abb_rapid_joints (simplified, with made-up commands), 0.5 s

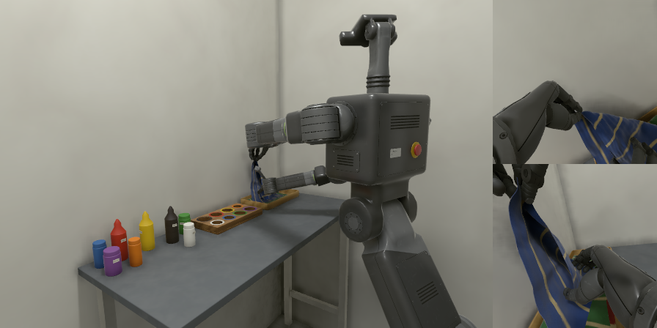R joints 50 -10 -60 36 -40 -74 155, 680 -61 72, 84 0 -55, 19 -94 29, 49, tips 15 15 125, 21 79 126, 4 79 126, -13 80 122, -28 82 109. L joints 83 -1 -89 58 19 -72 85, 690 -30 238, 46 10 -88, -87 -18 -47, 0, tips 14 -40 124, 22 -51 126, 4 -49 124, -12 -50 121, -27 -49 109. Torso joints 392. Base. Camera -572 827 448, 84 -53 -16, -54 -84 -3
T_ROB_R: MoveAbsJ [49.7,-10.0,-59.6,35.9,-39.6,-74.4,154.5], v10, fine, tool0;
T_ROB_R: g_MoveTo 48.8;
T_ROB_R: Set_thumb [14.7,15.0,124.6];
T_ROB_R: Set_index [21.2,78.5,125.7];
T_ROB_R: Set_middle [3.9,78.9,125.7];
T_ROB_R: Set_ring [-12.9,79.7,121.8];
T_ROB_R: Set_little [-27.8,81.8,109.4];
T_ROB_L: MoveAbsJ [82.8,-1.0,-89.4,58.5,18.7,-72.0,84.8], v10, fine, tool0;
T_ROB_L: g_MoveTo 0.0;
T_ROB_L: Set_thumb [14.2,-40.2,123.8];
T_ROB_L: Set_index [22.1,-51.0,125.9];
T_ROB_L: Set_middle [3.9,-49.0,124.4];
T_ROB_L: Set_ring [-11.9,-50.3,120.5];
T_ROB_L: Set_little [-27.2,-48.8,109.4];
Set_torso [391.8];
Set_base [0.0,0.0,0.0];

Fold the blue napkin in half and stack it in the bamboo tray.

T_ROB_R: MoveAbsJ [50.4,-9.2,-62.2,35.3,-37.1,-74.0,155.8], v30, fine, tool0;
T_ROB_R: g_MoveTo 49.0;
T_ROB_R: Set_thumb [14.9,15.4,124.6];
T_ROB_R: Set_index [21.1,78.3,125.7];
T_ROB_R: Set_middle [3.9,78.2,125.7];
T_ROB_R: Set_ring [-12.9,79.9,121.8];
T_ROB_R: Set_little [-27.8,82.0,109.4];
T_ROB_L: MoveAbsJ [82.7,-1.0,-89.4,58.4,18.7,-71.8,84.8], v10, fine, tool0;
T_ROB_L: Set_thumb [16.8,-56.2,117.3];
T_ROB_L: Set_index [20.0,-39.0,121.2];
T_ROB_L: Set_middle [4.2,-46.0,123.0];
T_ROB_L: Set_ring [-12.5,-50.5,121.3];
T_ROB_L: Set_little [-27.1,-49.5,109.3];
Set_base [0.0,0.1,0.0];
